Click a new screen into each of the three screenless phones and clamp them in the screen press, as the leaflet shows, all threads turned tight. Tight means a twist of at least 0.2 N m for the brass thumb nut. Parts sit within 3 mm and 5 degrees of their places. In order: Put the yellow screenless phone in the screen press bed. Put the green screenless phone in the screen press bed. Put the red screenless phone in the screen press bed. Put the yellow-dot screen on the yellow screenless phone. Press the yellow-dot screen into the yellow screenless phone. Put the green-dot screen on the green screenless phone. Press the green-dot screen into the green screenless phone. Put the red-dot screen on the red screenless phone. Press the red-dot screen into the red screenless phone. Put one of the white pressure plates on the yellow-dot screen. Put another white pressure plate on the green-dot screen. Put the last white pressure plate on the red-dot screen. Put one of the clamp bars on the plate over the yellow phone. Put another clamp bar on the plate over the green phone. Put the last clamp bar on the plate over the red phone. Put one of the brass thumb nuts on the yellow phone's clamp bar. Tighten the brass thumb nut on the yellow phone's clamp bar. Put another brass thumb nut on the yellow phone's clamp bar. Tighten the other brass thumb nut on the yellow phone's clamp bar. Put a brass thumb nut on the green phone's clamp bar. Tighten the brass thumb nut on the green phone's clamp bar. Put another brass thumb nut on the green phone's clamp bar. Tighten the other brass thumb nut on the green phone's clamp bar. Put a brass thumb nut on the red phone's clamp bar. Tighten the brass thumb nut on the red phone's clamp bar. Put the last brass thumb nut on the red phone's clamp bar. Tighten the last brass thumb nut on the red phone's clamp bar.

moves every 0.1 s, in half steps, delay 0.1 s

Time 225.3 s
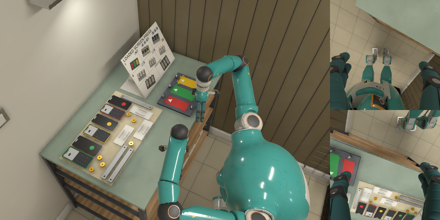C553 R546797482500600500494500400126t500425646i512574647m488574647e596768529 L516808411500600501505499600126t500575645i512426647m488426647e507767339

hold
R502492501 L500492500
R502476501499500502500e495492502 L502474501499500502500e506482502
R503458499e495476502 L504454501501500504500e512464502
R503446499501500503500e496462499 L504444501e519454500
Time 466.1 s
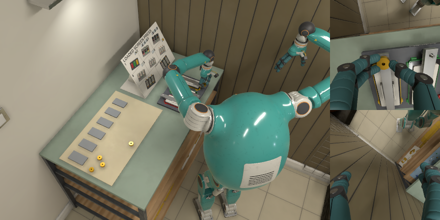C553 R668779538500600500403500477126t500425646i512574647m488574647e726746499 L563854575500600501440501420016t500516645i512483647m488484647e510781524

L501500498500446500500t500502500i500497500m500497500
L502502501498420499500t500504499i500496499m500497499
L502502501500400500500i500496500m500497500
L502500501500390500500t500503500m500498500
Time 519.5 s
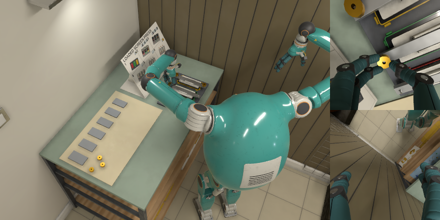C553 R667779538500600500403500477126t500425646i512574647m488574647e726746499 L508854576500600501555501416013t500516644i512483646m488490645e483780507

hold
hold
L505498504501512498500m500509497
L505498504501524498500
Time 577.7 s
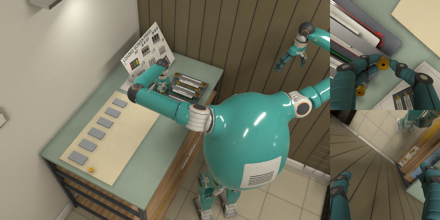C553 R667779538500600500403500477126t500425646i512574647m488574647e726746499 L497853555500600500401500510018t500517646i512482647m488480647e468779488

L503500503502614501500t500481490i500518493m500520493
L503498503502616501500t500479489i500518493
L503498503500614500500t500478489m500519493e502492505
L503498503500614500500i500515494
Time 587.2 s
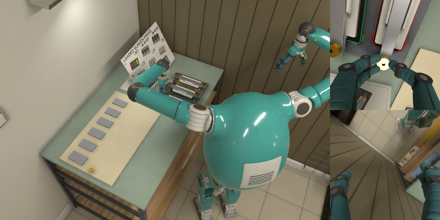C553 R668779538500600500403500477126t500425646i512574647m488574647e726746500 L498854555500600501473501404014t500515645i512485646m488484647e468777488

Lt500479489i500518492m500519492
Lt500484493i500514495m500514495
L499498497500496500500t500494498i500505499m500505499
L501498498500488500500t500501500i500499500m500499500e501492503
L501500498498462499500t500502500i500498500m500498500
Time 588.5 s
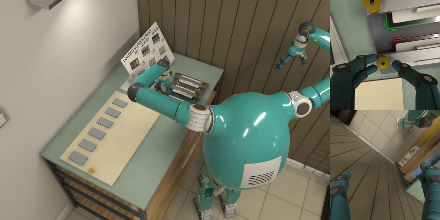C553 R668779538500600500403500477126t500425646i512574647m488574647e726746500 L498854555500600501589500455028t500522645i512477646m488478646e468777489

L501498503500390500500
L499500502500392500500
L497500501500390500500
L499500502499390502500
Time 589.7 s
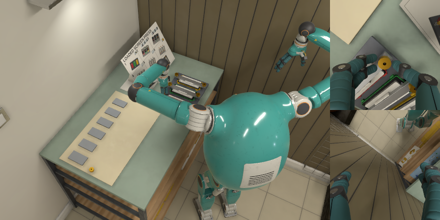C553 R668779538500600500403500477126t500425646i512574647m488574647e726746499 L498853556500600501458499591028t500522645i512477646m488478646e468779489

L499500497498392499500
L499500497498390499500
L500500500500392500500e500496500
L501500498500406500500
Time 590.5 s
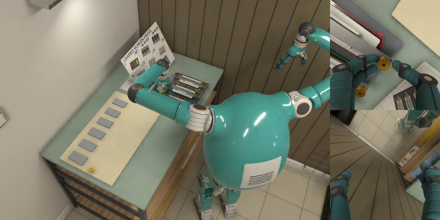C553 R667779538500600500403500477126t500425646i512574647m488574647e726746499 L497854555500600501401500487028t500522645i512477646m488478646e468779488

L500500500500500500500
Lt500497500i500503500m500504500
L499500502500506500500i500504500
L499500502500516500500t500496500m500504500
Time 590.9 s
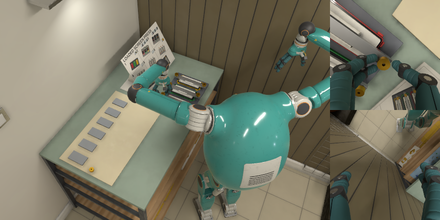C553 R667779538500600500403500477126t500425646i512574647m488574647e726746499 L497854555500600500401500488024t500520645i512479646m488480646e468779488

L499500502500540500500t500496500i500504500m500504500
L500500500500568500500i500504500m500504500
L500500500500592500500t500496500i500504500m500499500
L500500500500606500500t500501500i500501500
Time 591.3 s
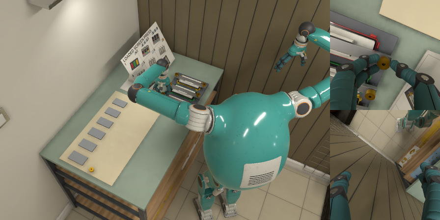C553 R668779538500600500403500477126t500425646i512574647m488574647e726746499 L497853555500600500406500535018t500518645i512483646m488482647e468779488

L502500501500612500500t500493497i500505498m500507498
L502500501500614500500t500485494i500510496m500515495
L503500503502614501500t500477489i500516493m500520492e501492503
L504500501503614499500
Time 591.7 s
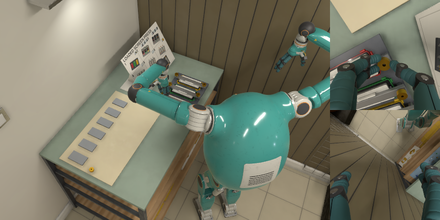C553 R667779538500600500403500477126t500425646i512574647m488574647e726746499 L497854556500600500464500593015t500516645i512485645m488483646e468779489

L504500499501614498500
L506500500500614500500i500514495
L507500498500614500500i500513495
L506500496500614500500
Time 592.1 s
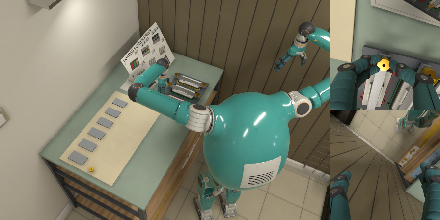C553 R667779538500600500403500477126t500425646i512574647m488574647e726746499 L497854556500600501547499588015t500516645i512486645m488483646e468778489

L506500496500614500500
L505500493500612500500
L505500493500594500500e498492499
L503500492500574500500
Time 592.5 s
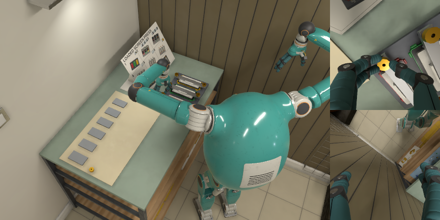C553 R667779539500600500403500477126t500425646i512574647m488574647e726746499 L498854556500600501596500528015t500516645i512486645m488483646e468778489

L503500492500566500500
L500500494498562499500
L500500494498550499500
L500500494500540500500
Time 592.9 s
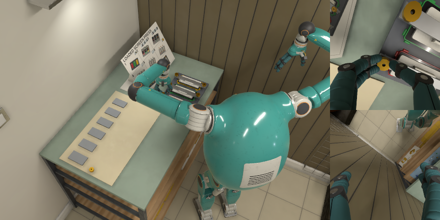C553 R667779539500600500403500477126t500425646i512574647m488574647e726746500 L498854556500600501599500484015t500516645i512486645m488483646e468778489

L498500493500536500500
L498500493500536500500
L498500493498534499500
L498500493498534499500
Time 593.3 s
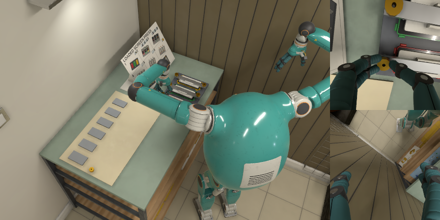C553 R668779539500600500403500477126t500425646i512574647m488574647e726746500 L498854556500600501591500458015t500516645i512486645m488483646e468778489

L498500493500534500500
L498500493500534500500
L496500492497534501500
L496500494497534501500
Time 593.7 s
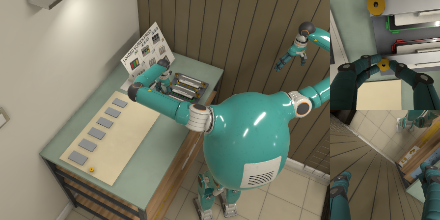C553 R668779539500600500403500477126t500425646i512574647m488574647e726746500 L498854555500600501577500436015t500516645i512485645m488483646e468778489

L496500494500534500500
L496500494500536500500
L496500494499536502500
L496500494499534502500
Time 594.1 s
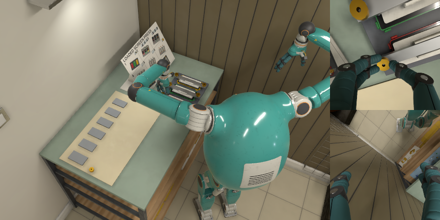C553 R668779538500600500403500477126t500425646i512574647m488574647e726746500 L499854555500600501557501418015t500516645i512486645m488483646e468778489

L496500494500534500500
L493500495498534499500
L493500495497526501500i500513495m500520492
L495500496499516502500
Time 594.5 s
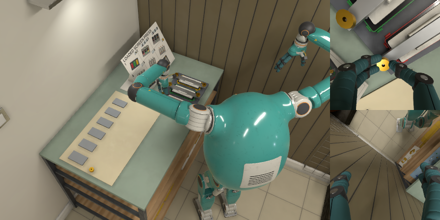C553 R668779538500600500403500477126t500425646i512574647m488574647e726746500 L499854555501600500537500407014t500515644i512486645m488483646e468778489

L494500498500512500500
L494500498500512500500
L494500498500512500500
L494500498499512502500
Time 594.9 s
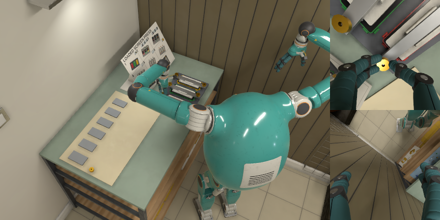C553 R668779538500600500403500477126t500425646i512574647m488574647e726746500 L499854555501600501528501404014t500516644i512486645m488483646e468778488

L494500498499512502500
L494500498500512500500
L494500498500512500500e500492500
L496500499500512500500
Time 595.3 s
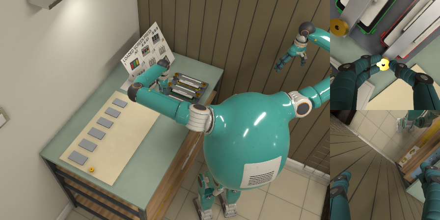C553 R667779538500600500403500477126t500425646i512574647m488574647e726746500 L498854555501600501519501402014t500515644i512485646m488484646e468777488

L496500499500512500500
L496500499500512500500
L498500499499520502500
L498500499499530502500
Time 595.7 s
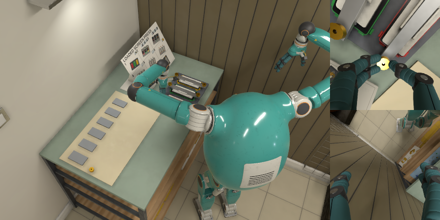C553 R668779538500600500403500477126t500425646i512574647m488574647e726746499 L498854555500600501508501400014t500515644i512484646m488485646e468777488

L498500499500534500500
L499500497500536500500i500516494m500516493
L501500498500536500500
L502500501500534500500i500519493
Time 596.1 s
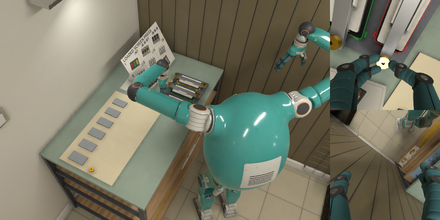C553 R667779538500600500403500477126t500425646i512574647m488574647e726746499 L497854555500600501482501402014t500515644i512483646m488486646e468777488

L503500499500522500500
hold
hold
L500500500500500500500
hold
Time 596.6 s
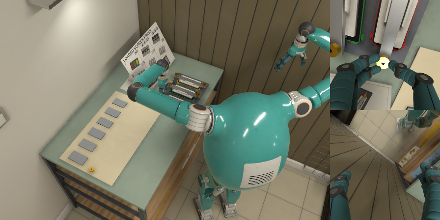C553 R667779538500600500403500477126t500425646i512574647m488574647e726746499 L497854555500600501474501404014t500515644i512482647m488486646e468777488

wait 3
Lt500488495i500512496m500509496
Lt500498499i500502499m500502499
Lt500501500i500499500m500499500
Lt500502500i500498500m500497500
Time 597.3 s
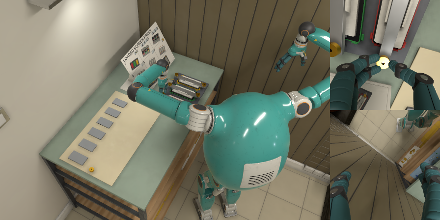C553 R667779538500600500403500477126t500425646i512574647m488574647e726746499 L497854555500600501474501403016t500516644i512481647m488485646e468777488

Lt500503500i500497500m500496500
Lt500506500i500495500m500493500
Lt500507501i500495500m500492500
Lt500505501i500498500m500493500
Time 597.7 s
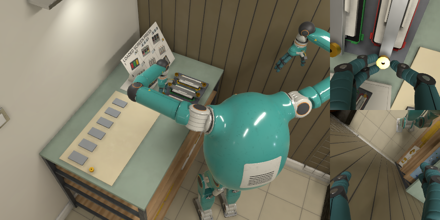C553 R667779538500600500403500477126t500425646i512574647m488574647e726746499 L497854555500600501474501404025t500521644i512477647m488480646e468777488

Lm500497501
hold
L500490500t500501500m500501500
L498466499
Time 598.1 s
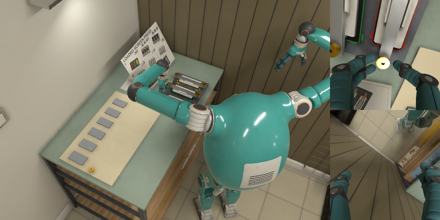C553 R667779538500600500403500477126t500425646i512574647m488574647e726746499 L497854555500600501474501404032t500524645i512476647m488475647e468776488

L486446491500494500500
L454446473500478500500
L425462455500464500500
L407482438500452500500
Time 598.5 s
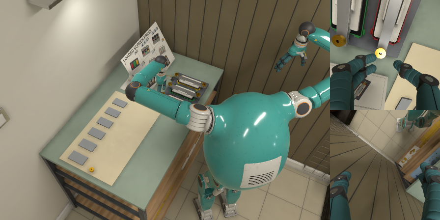C553 R668779538500600500403500477126t500425646i512574647m488574647e726746499 L491843551500600501484501401032t500525645i512476647m488476646e463770479

L405496427500446500500
L408500417500442500500
L415500409500440500500
L424500402499440497500
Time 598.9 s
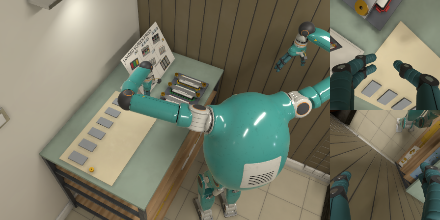C553 R667779538500600500403500477126t500425646i512574647m488574647e726746499 L470842534499600501526502403032t500525645i512476647m488476646e458763459

L430500397499440497500
L432500396500440500500
L432502396500440500500
L432502396498440499500
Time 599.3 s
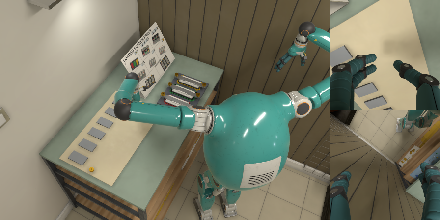C553 R667779538500600500403500477126t500425646i512574647m488574647e726746499 L455842511500600502565502424032t500525645i512476647m488476646e460753439

L432500396498440499500
L432500396500440500500
L432500396500440500500e527464448
L434502397499440497500e521478457
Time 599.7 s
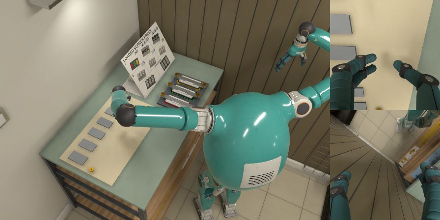C553 R667779538500600500403500477126t500425646i512574647m488574647e726746499 L440842488499600501592501462032t500525645i512476647m488476646e466744427

L434502397499440497500
L432502396500440500500
L432502396500440500500
L434502397498440499500
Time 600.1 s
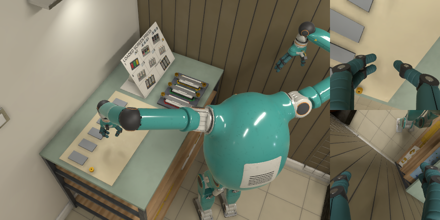C553 R667779538500600500403500477126t500425646i512574647m488574647e726746499 L426842465500600502600500507032t500525645i512476647m488476646e470741421

L436506399498442499500
L438514404500446500500
L442522412500454500500
L452528426500466500500
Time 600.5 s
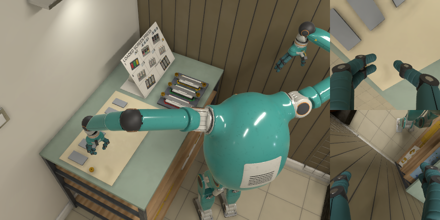C553 R668779538500600500403500477126t500425646i512574647m488574647e726746499 L412844443500600502588499547032t500525645i512476647m488476646e468743421

L461532442500474500500
L473532457498480499500
L482524473498486499500
L492512487
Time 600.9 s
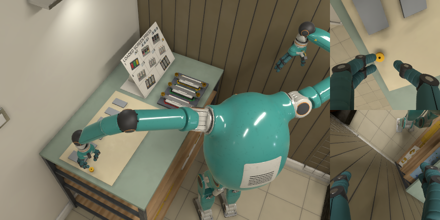C553 R667779538500600500403500477126t500425646i512574647m488574647e726746499 L405851431501600501578499563032t500525645i512476647m488476646e464749426

hold
hold
L500500500
L501506498
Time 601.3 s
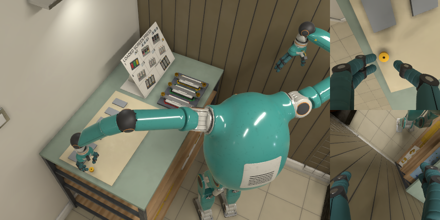C553 R668779538500600500403500477126t500425646i512574647m488574647e726746499 L404851430500600501577499564032t500525645i512476647m488476646e464749426

L504518495497498501500
L504528495
L503532497
L501530498
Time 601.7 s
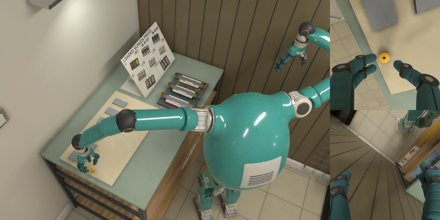C553 R668779538500600500403500477126t500425646i512574647m488574647e726746499 L404856429500600500576500565032t500525645i512476647m488476646e463751428

L501526498
L500520500
L500514500
L500508500
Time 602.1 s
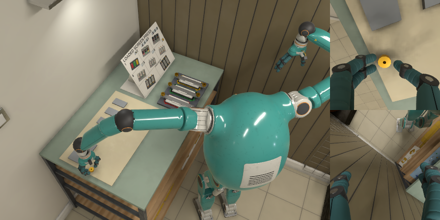C553 R667779538500600500403500477126t500425646i512574647m488574647e726746499 L405861429500600500576500565032t500525645i512476647m488476646e462754430

hold
hold
hold
Lt500496500i500505500m500504500
hold
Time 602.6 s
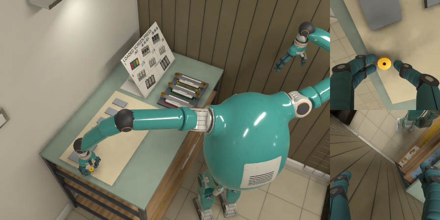C553 R667779538500600500403500477126t500425646i512574647m488574647e726746499 L405861429500600500576500565031t500524645i512477647m488477646e461755430

Lt500496500i500505500m500504500
Lt500496500i500505500m500504500
Lt500496500i500505500m500504500
Lt500496500i500505500m500504500
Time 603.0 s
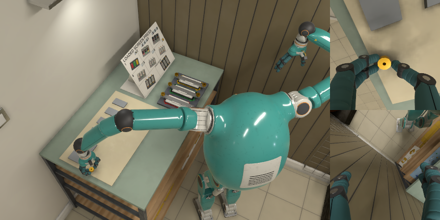C553 R667779538500600500403500477126t500425646i512574647m488574647e726746499 L405861429500600500576500565020t500519645i512482647m488482646e461755430

Lt500501500i500501499m500504500
Lt500501500i500500499m500504500
Lm500505500
Lt500497500i500502500m500500499
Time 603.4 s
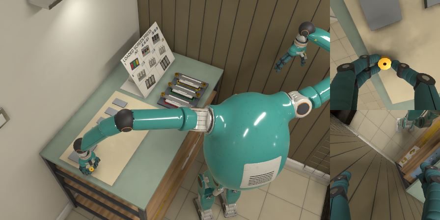C553 R667779538500600500403500477126t500425646i512574647m488574647e726746499 L405861429500600500576500565019t500520646i512483646m488485647e461754430

Lt500493498i500505499m500502499
Lt500495498i500504499m500501499
Lt500495498i500504499m500503499
Li500505499m500504499
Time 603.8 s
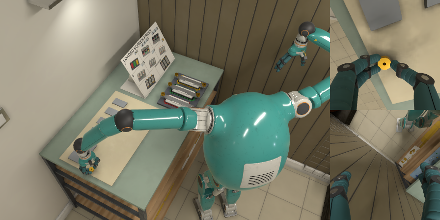C553 R667779538500600500403500477126t500425646i512574647m488574647e726746499 L405861429500600500576500565017t500518645i512483647m488485646e461755430

Lt500495498i500505498
hold
Li500505498
L500490500
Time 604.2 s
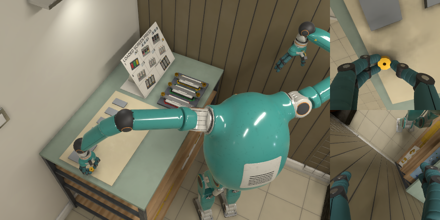C553 R667779538500600500403500477126t500425646i512574647m488574647e726746499 L405861429500600500576500565017t500518645i512484646m488485646e461755430

L500464500
L504436506500498500500
L517416523500492500500
L534422548500482500500
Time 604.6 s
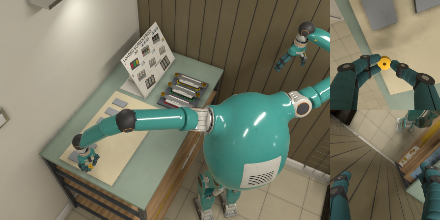C553 R667779538500600500403500477126t500425646i512574647m488574647e726746499 L406849431500600500575500567017t500518645i512484646m488485646e466746424

L554456576498466499500t500494498
L568486598498454499500t500495499
L573496606498450499500
L574496604500450500500t500494498i500505498m500504498
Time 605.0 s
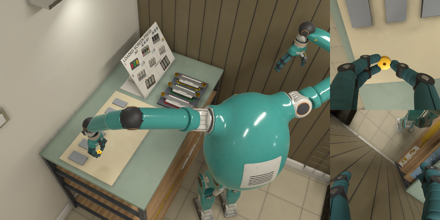C553 R667779538500600500403500477126t500425646i512574647m488574647e726746499 L420843451499600499551501586017t500518645i512484646m488485646e470738422

L576498605500448500500
L576498605501448498500
L575498607501448498500
L573496606500448500500t500493498i500507498m500505499
